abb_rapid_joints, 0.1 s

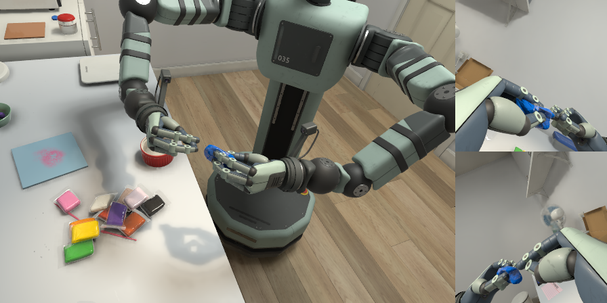R joints 104 41 41 88 -52 -6 -1, 597 -81 248, -1 100 1, 95 1 30, 0, tips 9 44 100, 17 36 103, 6 48 106, -8 37 46. L joints 102 27 42 87 -51 8 -3, 599 -25 242, 0 -100 0, -95 0 -30, 1, tips 13 -33 104, 19 -47 106, 4 -47 105, -8 -37 47. Torso joints 610. Camera 950 95 623, -68 -21 -70, -40 91 11
T_ROB_R: MoveAbsJ [103.7,41.4,40.7,88.2,-52.4,-6.1,-1.1], vmax, fine, tool0;
T_ROB_R: g_MoveTo 0.0;
T_ROB_R: Set_thumb [9.4,44.0,100.4];
T_ROB_R: Set_index [17.3,35.6,102.8];
T_ROB_R: Set_middle [5.6,47.5,106.4];
T_ROB_R: Set_ring [-8.4,36.9,45.6];
T_ROB_L: MoveAbsJ [102.3,26.9,42.4,87.4,-50.6,8.1,-2.7], vmax, fine, tool0;
T_ROB_L: g_MoveTo 1.3;
T_ROB_L: Set_thumb [13.4,-33.4,103.6];
T_ROB_L: Set_index [19.4,-47.1,105.8];
T_ROB_L: Set_middle [4.0,-47.4,105.5];
T_ROB_L: Set_ring [-8.4,-36.6,47.0];
Set_torso [609.8];

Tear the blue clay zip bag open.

T_ROB_R: MoveAbsJ [103.2,41.3,40.7,88.1,-52.7,-6.1,-1.4], vmax, fine, tool0;
T_ROB_R: Set_thumb [11.8,32.1,101.4];
T_ROB_R: Set_index [21.8,47.0,106.3];
T_ROB_R: Set_middle [4.4,51.0,105.3];
T_ROB_R: Set_ring [-8.4,34.3,50.1];
T_ROB_L: g_MoveTo 0.0;
T_ROB_L: Set_thumb [18.1,-66.5,83.7];
T_ROB_L: Set_index [15.8,-26.9,96.0];
T_ROB_L: Set_middle [4.2,-29.7,94.7];
T_ROB_L: Set_ring [-8.3,-35.9,47.6];
